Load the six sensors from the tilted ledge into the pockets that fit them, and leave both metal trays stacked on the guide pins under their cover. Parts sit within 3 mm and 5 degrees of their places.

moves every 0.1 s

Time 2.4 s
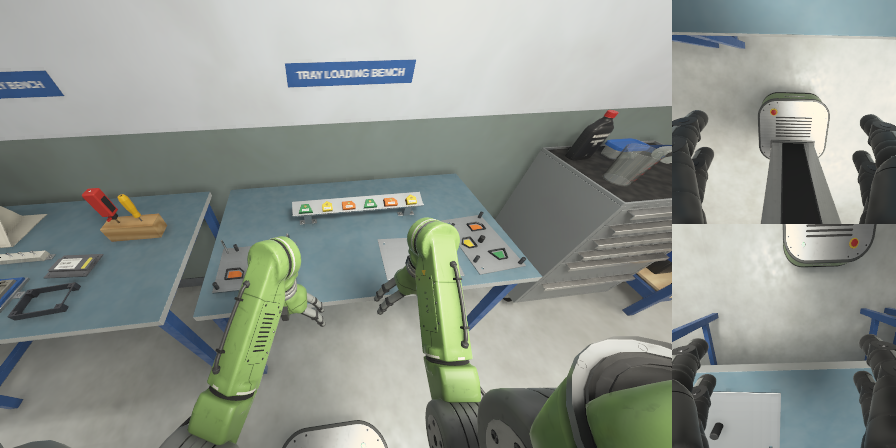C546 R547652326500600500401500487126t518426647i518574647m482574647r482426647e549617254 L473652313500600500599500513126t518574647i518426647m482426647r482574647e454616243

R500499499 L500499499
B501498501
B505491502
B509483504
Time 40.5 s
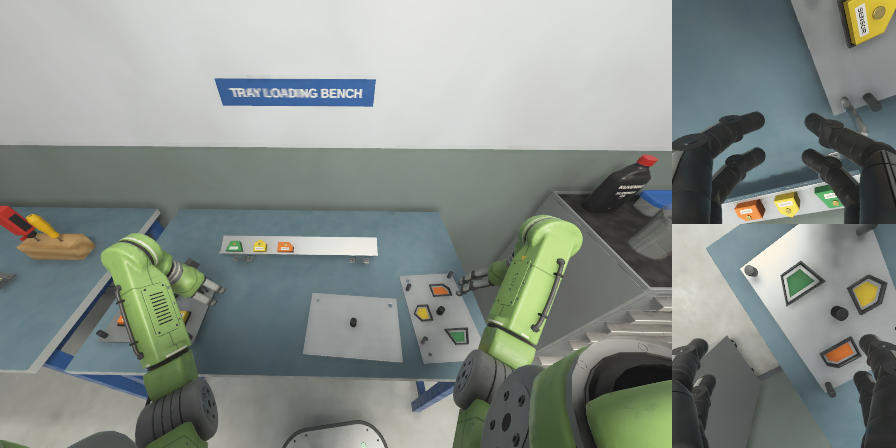C546 R605652328500600500411500546126t518426647i518574647m482574647r482426647e564616268 L410657334515596524412502547033t518525647i518475646m482475647r482525647e438631259

L563498505498478501500
L563498505499477501500
L563498505500477502500e522505497
L562498505500477502500e521502500
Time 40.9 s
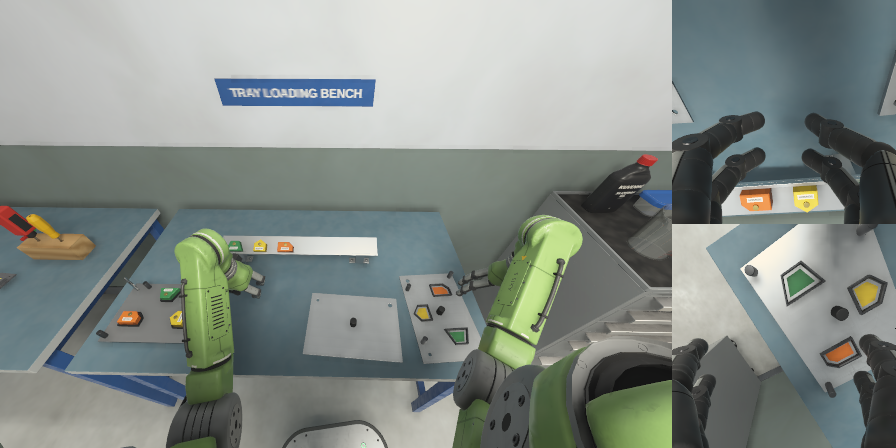C546 R605652329500600500411500546126t518426647i518574647m482574647r482426647e564616268 L437656337503597525401500515033t518525647i518475646m482475647r482525647e448635256

L562499504501477501500
L562499504502477501500
L562499505503478501500
L561499505504478501500
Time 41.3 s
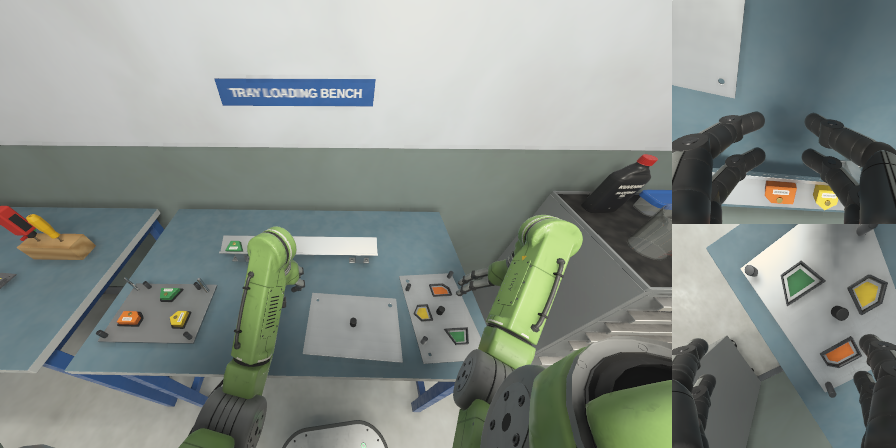C546 R605652329500600500411500546126t518426647i518574647m482574647r482426647e564616268 L466656340489596526403495477033t518525647i518475646m482475647r482525647e457636260

L562499504504478501500
L562499504505479501500
L562500504505480501500
L561501504505481501500
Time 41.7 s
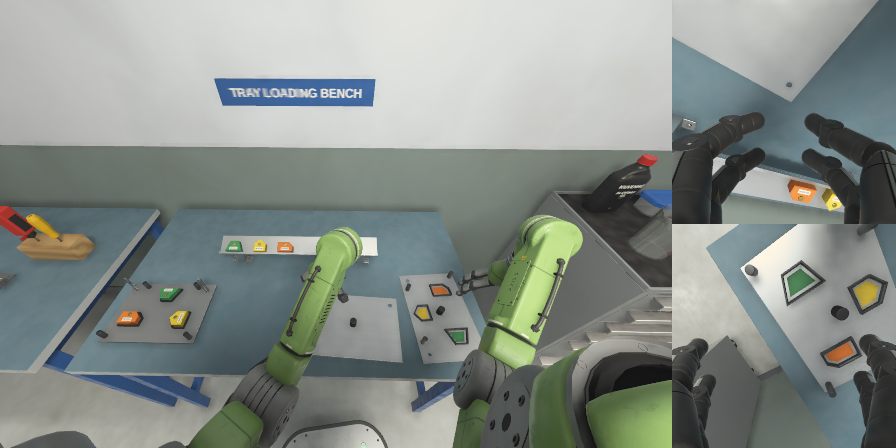C546 R604652328500600500411500546126t518426647i518574647m482574647r482426647e564616268 L493656343478594527415495448033t518525647i518475646m482475647r482525647e471633267

L557501504505483501500
L551501504505486500500
L543502503505489499500
L535503502504491499500
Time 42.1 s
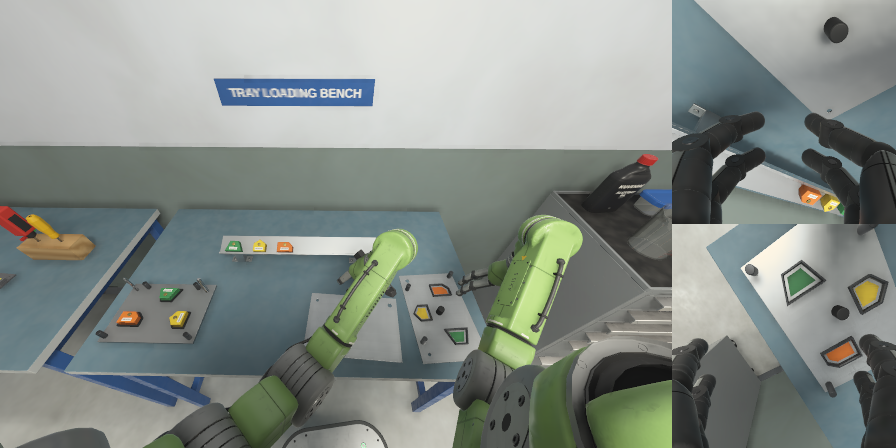C546 R604652328500600500411500546126t518426647i518574647m482574647r482426647e563616268 L515657345470591527429497430033t518525647i518475646m482475647r482525647e486627273

L526504501503493500500
L517505501503495500500
L507504500
hold
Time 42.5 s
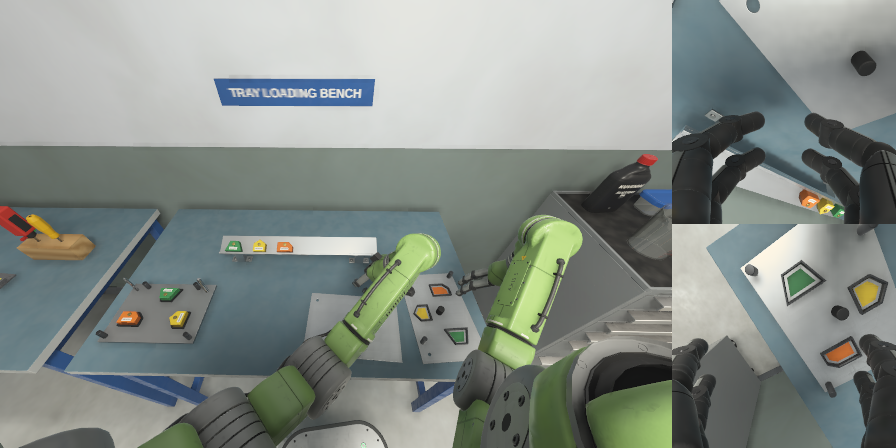C546 R604652328500600500411500546126t518426647i518574647m482574647r482426647e563616268 L523659346467590528435499424033t518525647i518475646m482475647r482525647e492624275

hold
hold
hold
hold
L498499499
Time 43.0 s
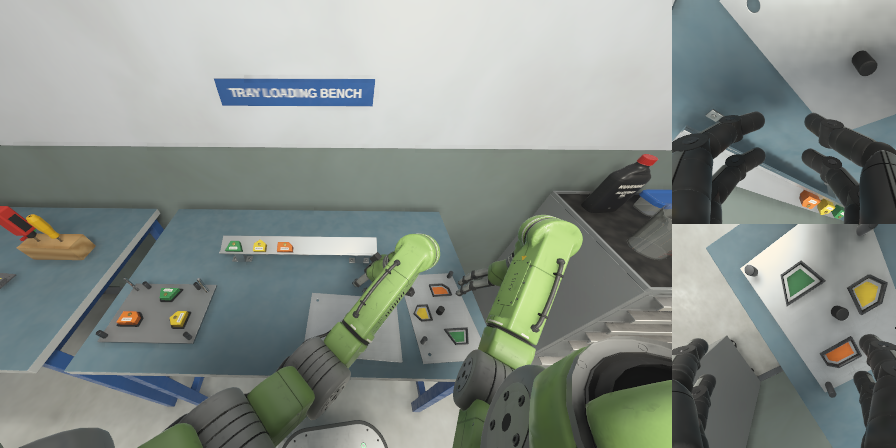C546 R604652328500600500411500546126t518426647i518574647m482574647r482426647e564616268 L523659346467590528434500424033t518525647i518475646m482475647r482525647e492624275

hold
L498499499
hold
hold
hold
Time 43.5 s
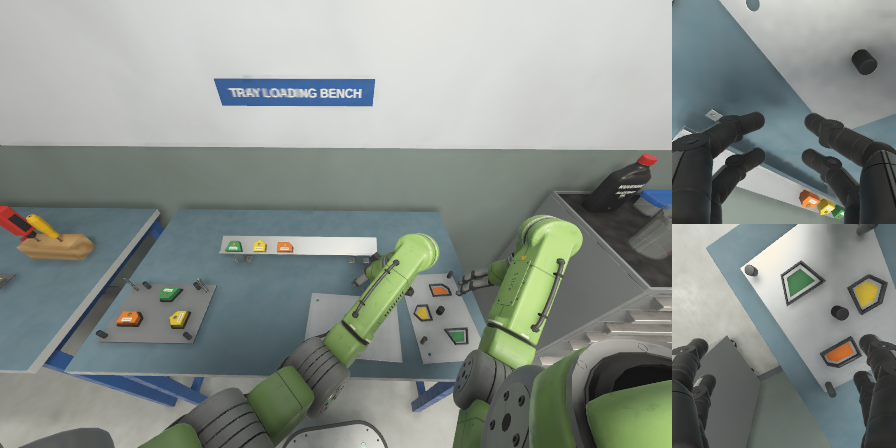C546 R604652328500600500411500546126t518426647i518574647m482574647r482426647e564616268 L523659346467590528434500425033t518525647i518475646m482475647r482525647e492625275

B500497495
B500488482
B499475464
L504499499500500500500 B498464449
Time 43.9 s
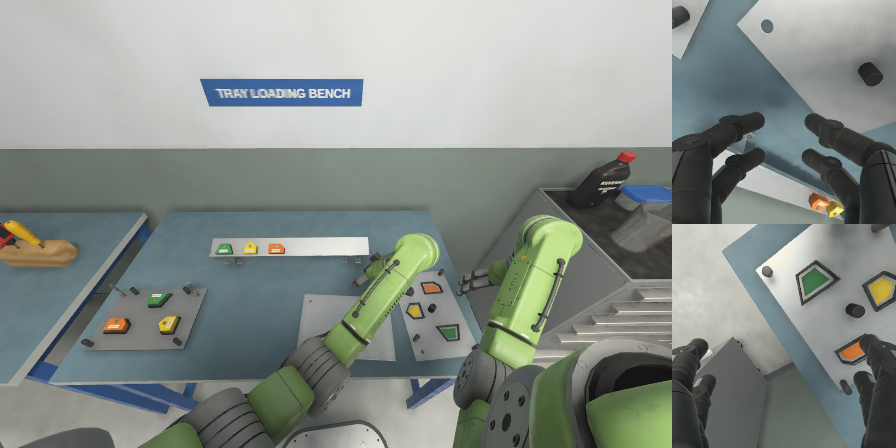C546 R606651328501600500411501546126t518426647i518574647m482574647r482426647e567616268 L525659346468591528434500425033t518525647i518475646m482475647r482525647e495624275

B498458440
B498458440
B498463447
B498474461
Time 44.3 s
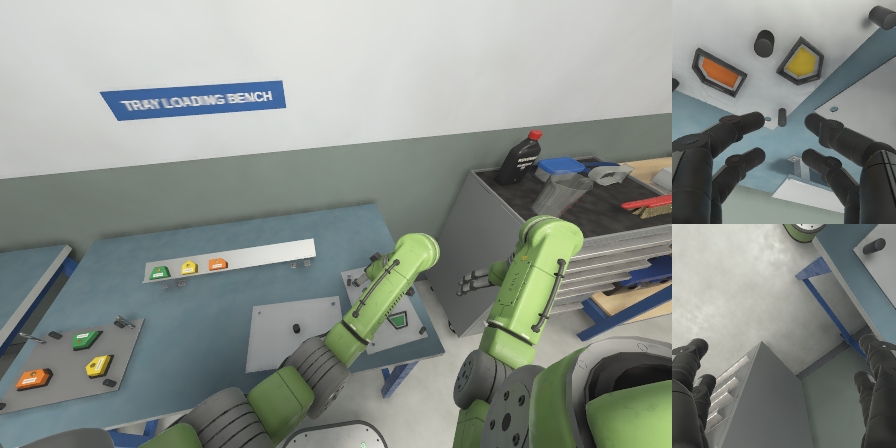C546 R603653328499600500411499546126t518426647i518574647m482574647r482426647e561615267 L522659345467590528434499424033t518525647i518475646m482475647r482525647e489624274

B499487479
hold
hold
L497500500
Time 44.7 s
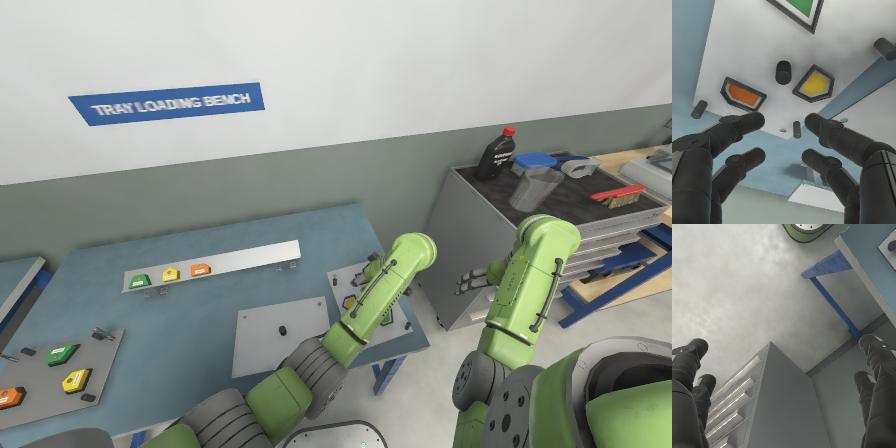C546 R603652329500600500411500546126t518426647i518574647m482574647r482426647e563615268 L522659346468590528435500424033t518525647i518475646m482475647r482525647e491625276

hold
hold
hold
hold
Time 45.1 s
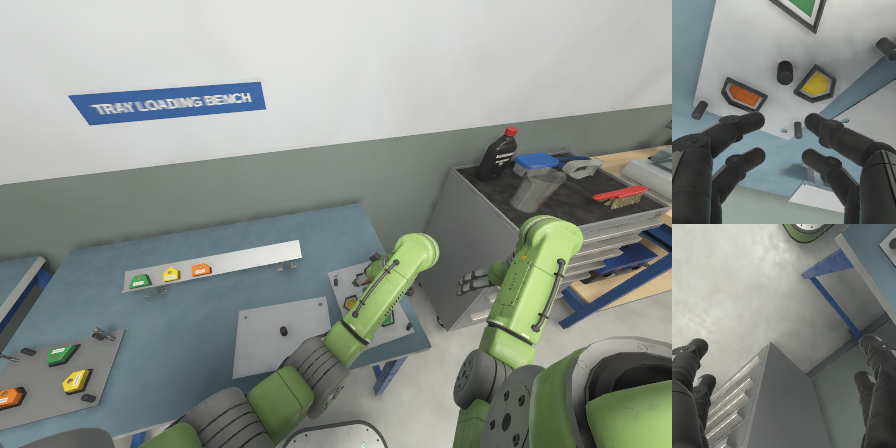C546 R604652328499600500411500546126t518426647i518574647m482574647r482426647e563616268 L523659346468590528434500424033t518525647i518475646m482475647r482525647e491624275

hold
hold
hold
L500506499
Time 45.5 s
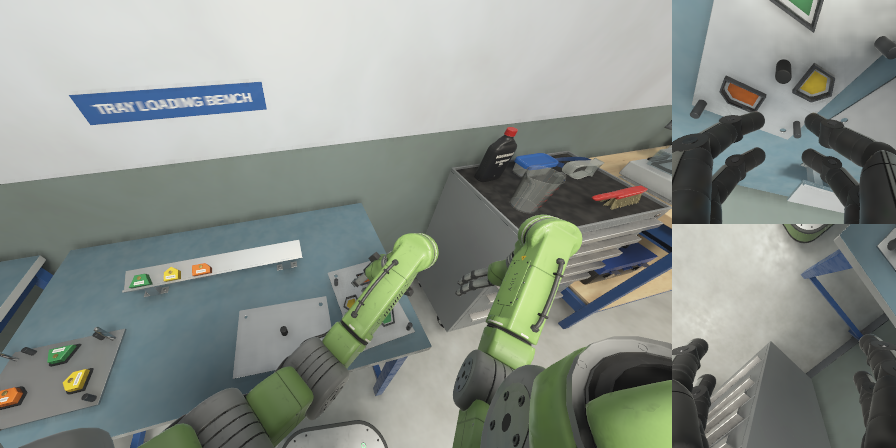C546 R604652328500600500411500546126t518426647i518574647m482574647r482426647e564616268 L523659346468590528434500424033t518525647i518475646m482475647r482525647e492625275

L501513499
L500520499
L499524499
L498523499
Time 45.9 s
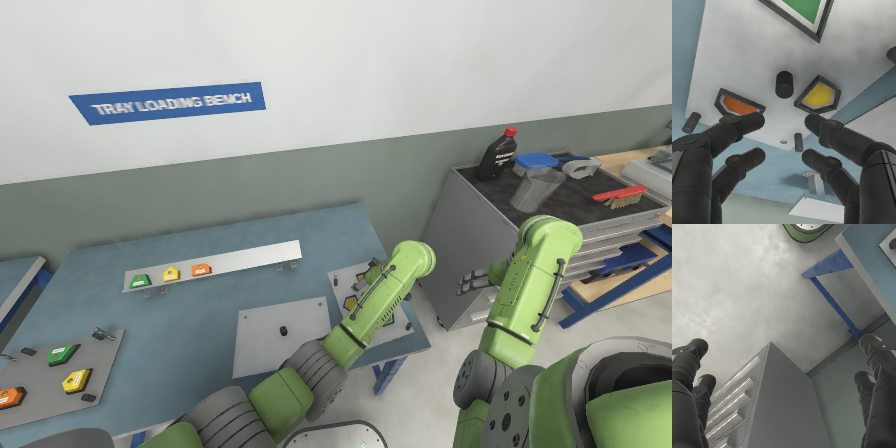C546 R604652328500600500411500546126t518426647i518574647m482574647r482426647e563616268 L523667346467590528435500424033t518525647i518475646m482475647r482525647e490627274

L498517499500500499500
L499509499
hold
hold
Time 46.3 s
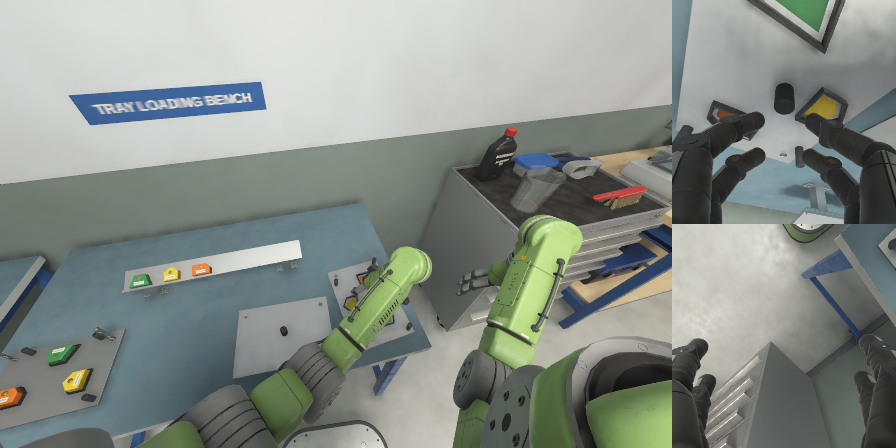C546 R604652328500600500411500546126t518426647i518574647m482574647r482426647e564616268 L523672346468591528435500424033t518525647i518475646m482475647r482525647e490628274

hold
L499504499t500497500i500502500m500503500r500497500
L499510499t500496499i500505499m500506499r500495499
L499512498500501500500t500490497i500515496m500516495r500484495
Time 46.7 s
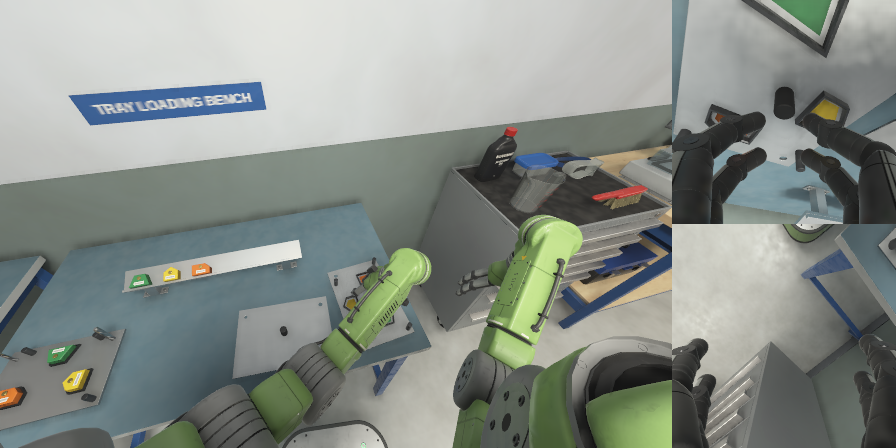C546 R604652328500600500411500546126t518426647i518574647m482574647r482426647e563616268 L523674346468591528435500424030t518523646i518477646m482477647r482523647e490629274

L500511498t500498500i500502500m500503499r500497499
L500509499t500502501i500497501m500497501r500503501
L499506499
hold
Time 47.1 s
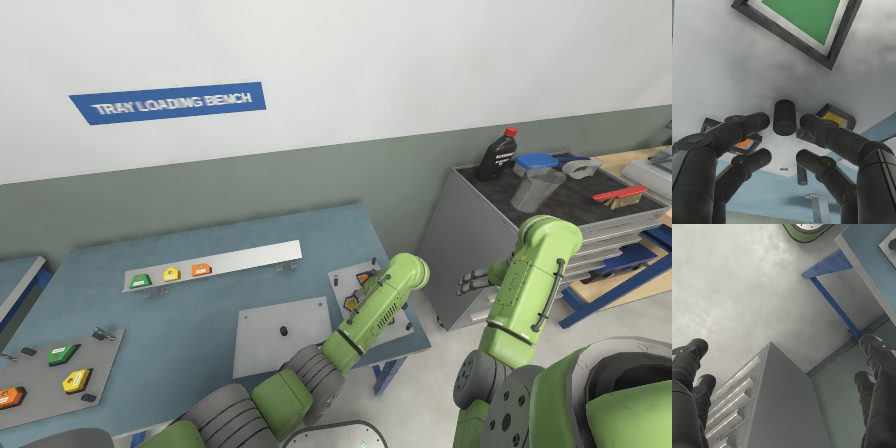C546 R604652328500600500411500546126t518426647i518574647m482574647r482426647e563616268 L523678346468591528434500425026t518521646i518479646m482480646r482520646e489629273

hold
Lm500499500
Lt500495500i500504500m500505500r500496500
Lm500505500
Lt500495500r500495500
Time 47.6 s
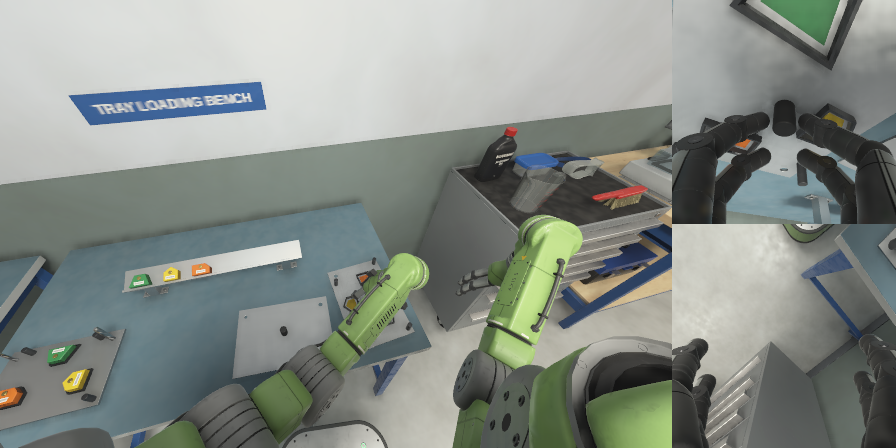C546 R604652328500600500411500546126t518426647i518574647m482574647r482426647e564616268 L523678346468591528434500425022t518518646i518480646m482482647r482519646e489629273

Lt500495500i500504500m500505500r500495500
Lt500495500i500504500m500505500r500495500
Lt500501500i500504500m500505500r500495500
Li500499500m500505500r500495500
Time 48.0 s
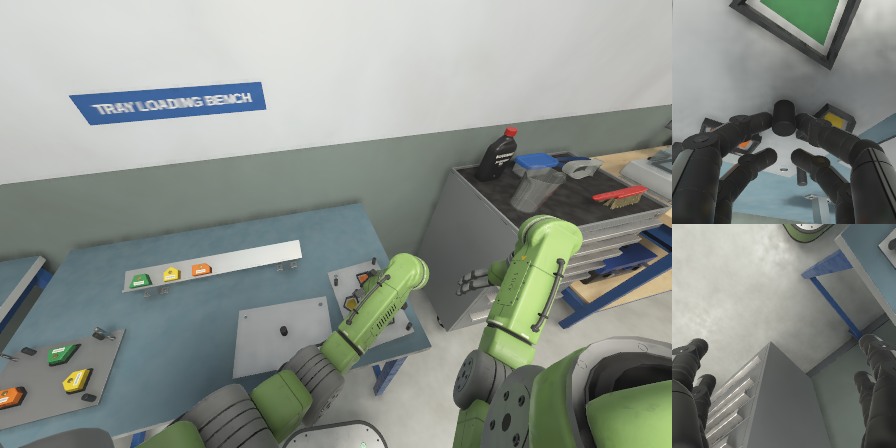C546 R604652328500600500411500546126t518426647i518574647m482574647r482426647e564616268 L523678346468591528434500425017t518516647i518483647m482487647r482514646e489629273

L499500499m500505500r500495500
Lm500505500r500495500
Lm500505500r500495500
Lm500505500r500495500
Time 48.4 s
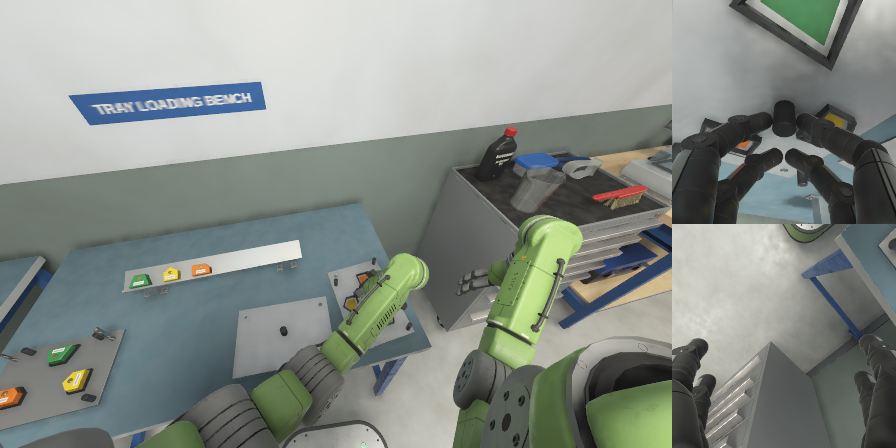C546 R604652328500600500411500546126t518426647i518574647m482574647r482426647e563616268 L523678346468591528434500425019t518518647i518482646m482493647r482508647e489629273

Lt500495498i500507498m500507497r500494497
Lt500483493i500524490m500522487r500478488
Lt500495500i500499500m500502499r500497499
Lt500492497i500513495m500514493r500486493
Lt500481491i500528486m500528483r500471483
Lt500472484i500540475m500539470r500461471
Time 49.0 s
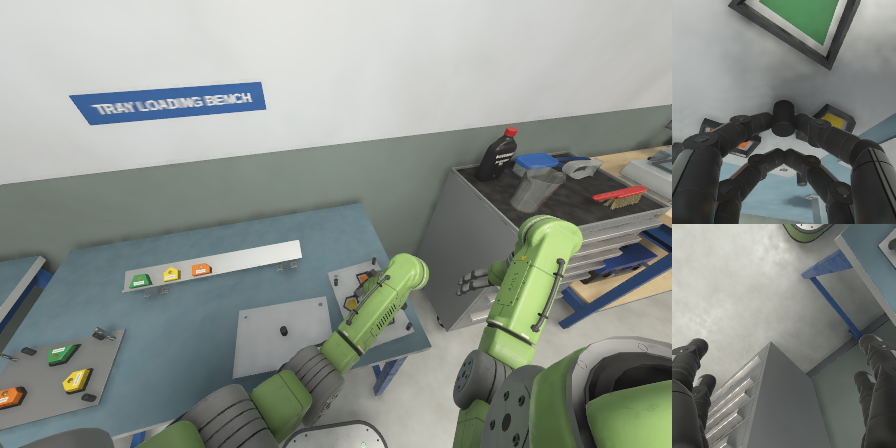C546 R604652328500600500411500546126t518426647i518574647m482574647r482426647e564616268 L523678346468591528434500425015t518515646i518484646m482495646r482506646e489630273

hold
Lm500539470r500462471
Lm500539471
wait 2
L500495499
L500490499
L500480499
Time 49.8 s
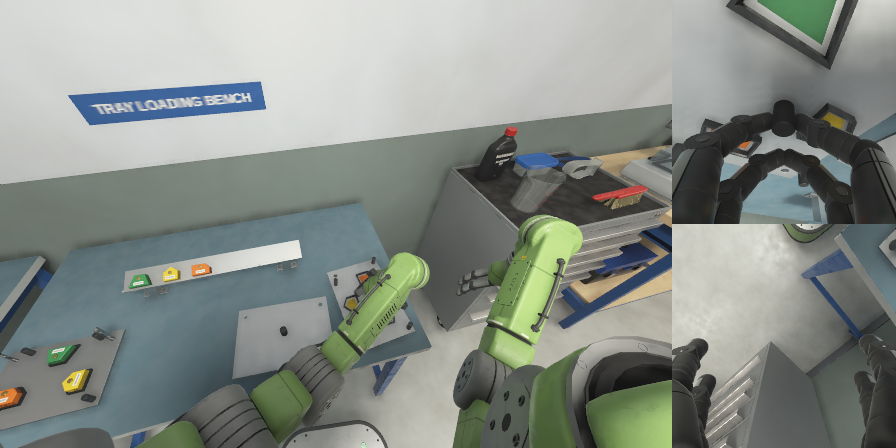C546 R604652328500600500411500546126t518426647i518574647m482574647r482426647e563615268 L523677346468591528434500425013t519514646i518485646m482496646r482505646e489629273

L500470499
L500460498
L499454498
L500456499
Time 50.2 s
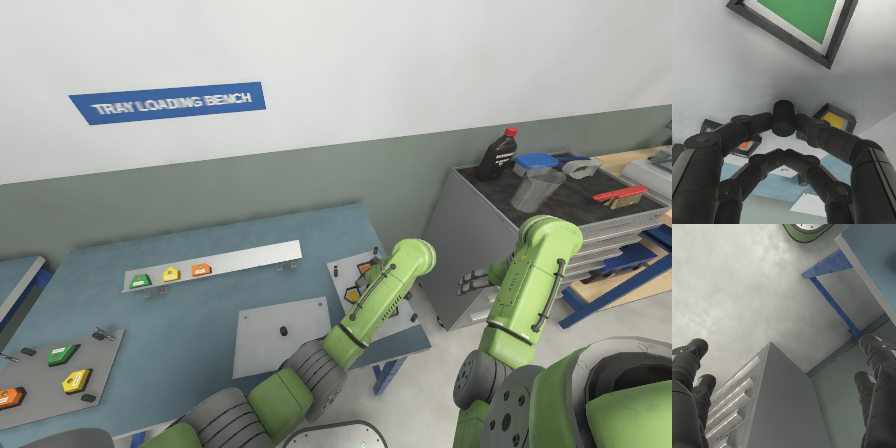C546 R604652328500600500411500546126t518426647i518574647m482574647r482426647e563615268 L523663345469591528434500425013t519514646i518485646m482496646r482505646e491626274

L500462500
L500472500
L499482499
L499491498
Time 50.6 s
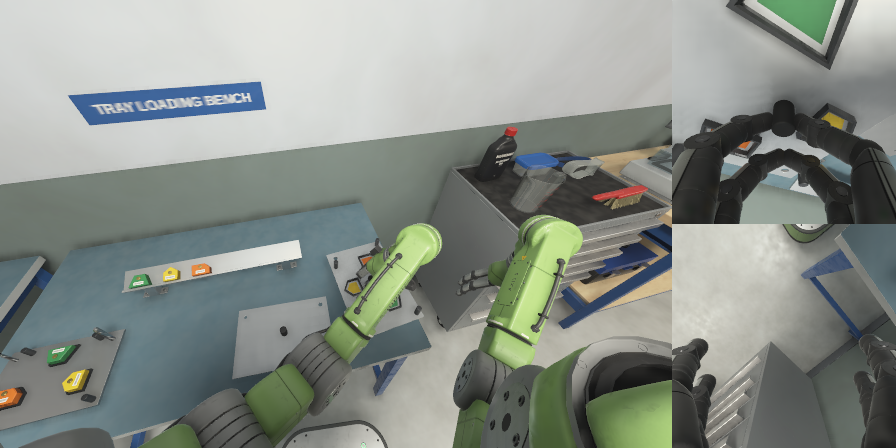C546 R604652328500600500411500546126t518426647i518574647m482574647r482426647e563615268 L523652346468591528434500425013t519514646i518485646m482496646r482505646e492622276

hold
hold
B500500501
B500506510
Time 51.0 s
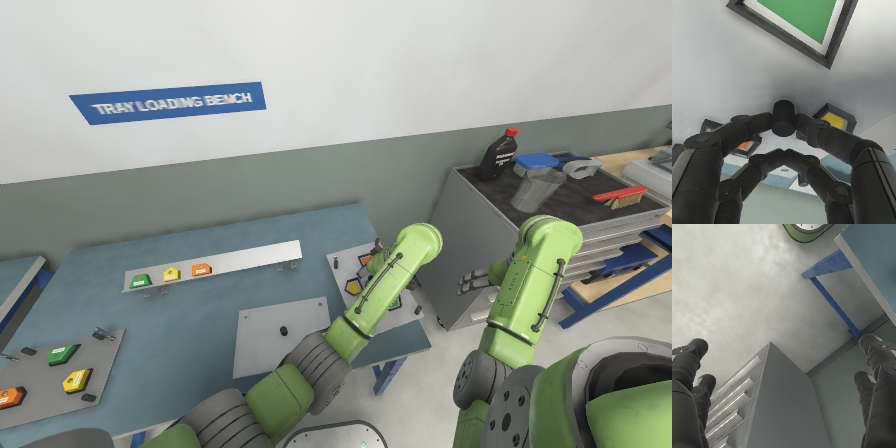C546 R604652328500600500411500546126t518426647i518574647m482574647r482426647e563615268 L523652346468591528434500425013t519514646i518485646m482496646r482505646e492622276

B500517527
B499529544
B498537556
B498540561
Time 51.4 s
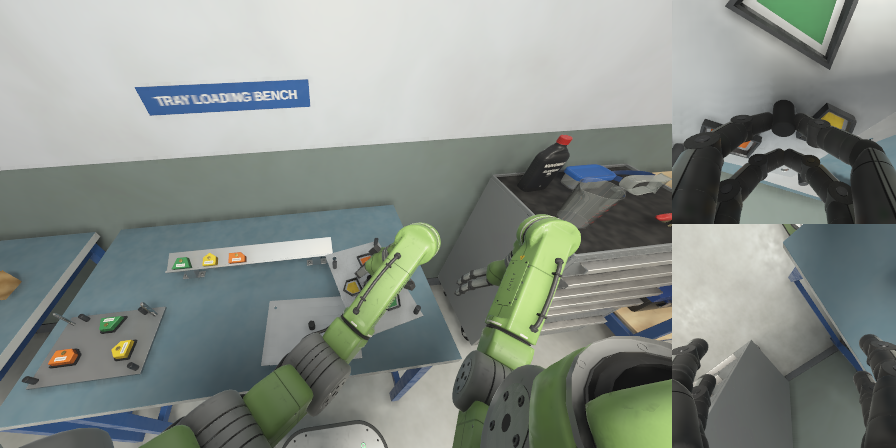C546 R603652328500600500411500546126t518426647i518574647m482574647r482426647e565615266 L521652346468591528434500425013t519514646i518485646m482496646r482505646e494622276

B499539559
B499533550
L507497497500500500500 B499522535
B499509517
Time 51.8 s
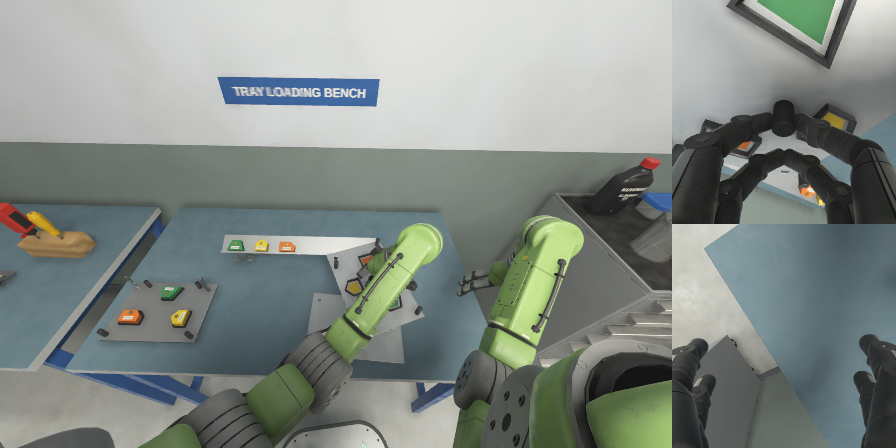C546 R606651328501600500411501546126t518426647i518574647m482574647r482426647e568615267 L525651346469591528434501425013t519514646i518485646m482496646r482505646e497621276

hold
hold
L501498500
hold
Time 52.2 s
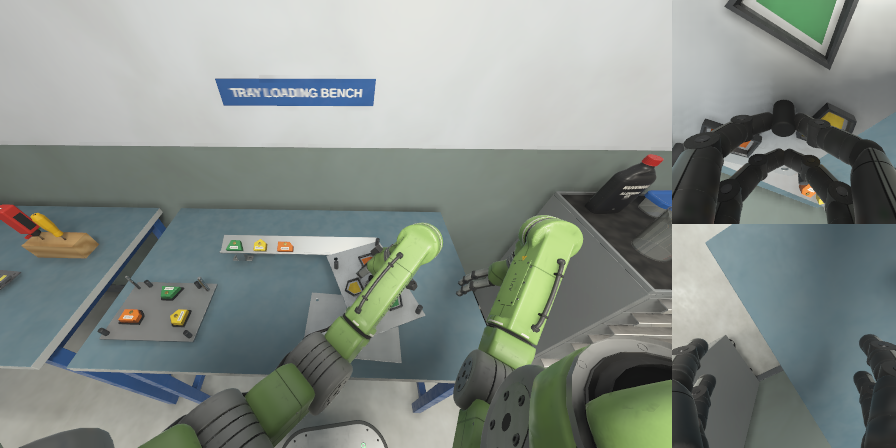C546 R604653328499600500411499546126t518426647i518574647m482574647r482426647e562616268 L523652346468591528434500425013t519514646i518485646m482496646r482505646e491621276

hold
hold
hold
hold
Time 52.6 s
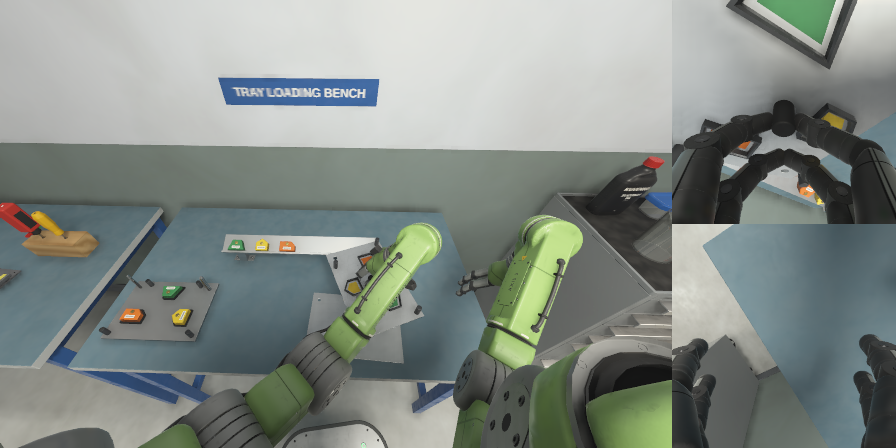C546 R605652328500600500411500546126t518426647i518574647m482574647r482426647e564615268 L523652346468591528434500425013t519514646i518485646m482496646r482505646e493622276

hold
hold
L492494498500502500500
L485492497500504499500
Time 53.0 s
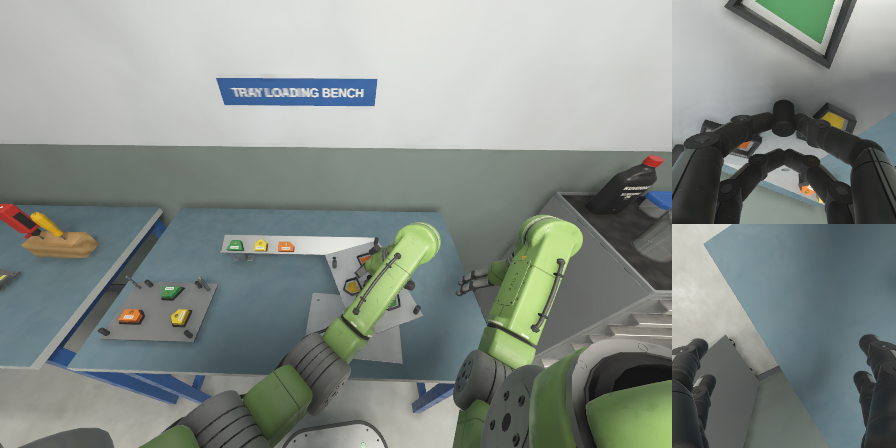C546 R604652328500600500411500546126t518426647i518574647m482574647r482426647e563615268 L521651346469591529432500426013t519514646i518485646m482496646r482505646e491622275

L476492496500506499500
L467493496500509500500
L457494496500512500500
L450494496500515500500
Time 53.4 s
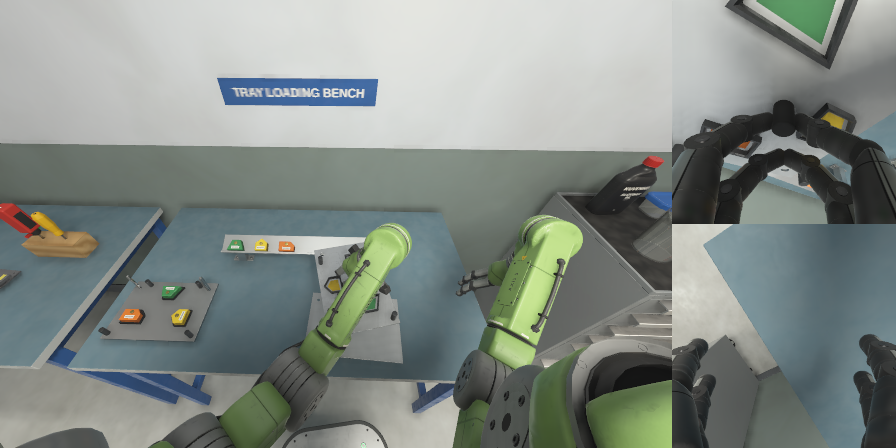C546 R604652328500600500411500546126t518426647i518574647m482574647r482426647e563615268 L507649345474591533422501437013t519514646i518485646m482496646r482505646e482628271

Re501501501 L446495495500517501500e463514482
L445496495499518501500e464513482
L444497495499518500500e465513482
L444498495500519500500e468513482
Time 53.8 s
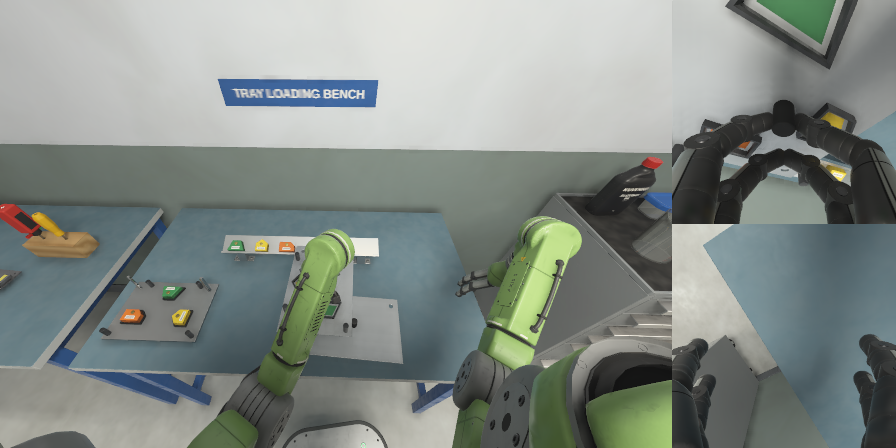C546 R604653328500600500411500546126t518426647i518574647m482574647r482426647e564616268 L484649343484591539408501460013t519514646i518485646m482496646r482505646e467635263

L444498496500520501500e470511482
L444498496500520501500e473508484
L444498496500520501500e476505486
L444498495500520501500e479503489
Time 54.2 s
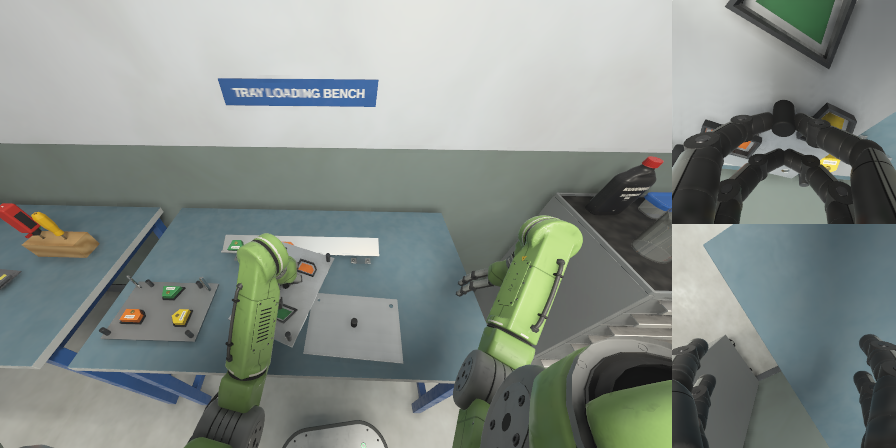C546 R605652328500600500411500546126t518426647i518574647m482574647r482426647e564616268 L464648342495590542401501486013t519514646i518485646m482496646r482505646e455639255

L445499495499520500500e481501493
Re500501501 L444499495499521500500e482497497
L444499496500521501500
L445500496500521501500
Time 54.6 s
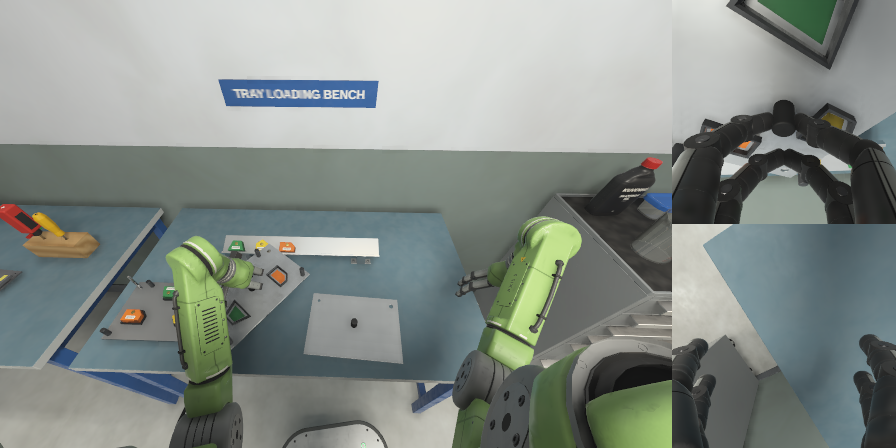C546 R605653328500600500411500546126t518426647i518574647m482574647r482426647e564617268 L438650340510590541402501521013t519514646i518485646m482496646r482505646e447639253

L445500496500521501500
L445499496500521501500
L444499495500521501500
L445500495500520501500
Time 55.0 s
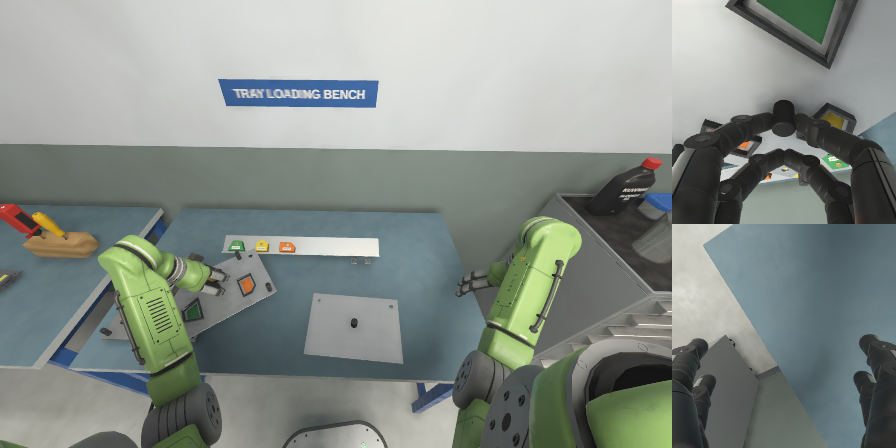C546 R605653328500600500411500546126t518426647i518574647m482574647r482426647e564617268 L417651338521590537412501547013t519514646i518485646m482496646r482505646e437634258

L445500496500519501500
L445500496500519501500
L446501496500519501500
L447501496500518501500
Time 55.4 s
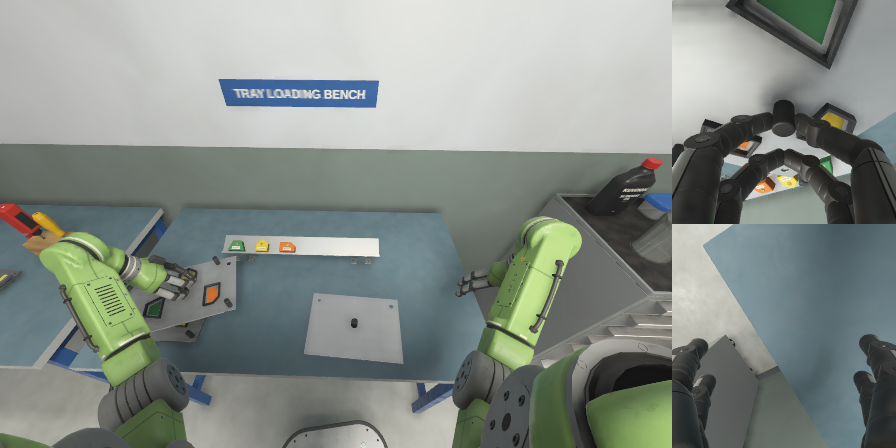C546 R605653328500600500411500546126t518426647i518574647m482574647r482426647e565617268 L392652336532590529431502572013t519514646i518485646m482496646r482505646e423624265

L449501497500516502500
L453502497501515502500
L461502497501512502500
L469502497500509502500
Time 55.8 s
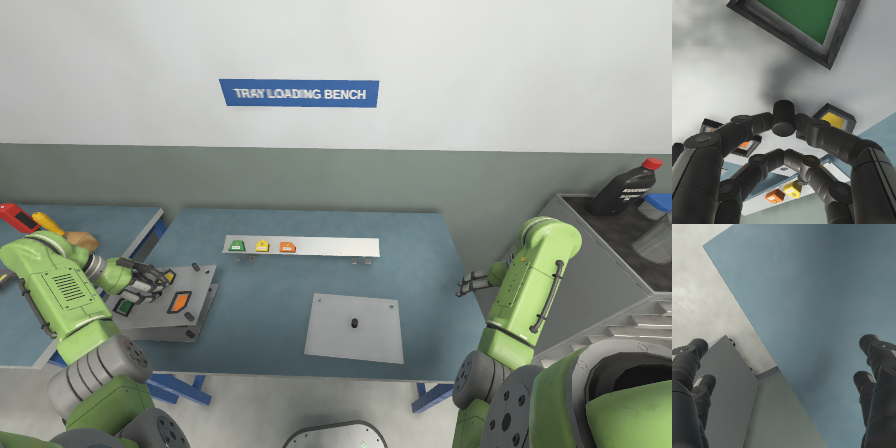C546 R605653328500600500411500546126t518426647i518574647m482574647r482426647e565617268 L373654335537590523447501585013t519514646i518485646m482496646r482505646e409613271

L478502498500507502500
L487502499500505501500
L495500499
L499498499
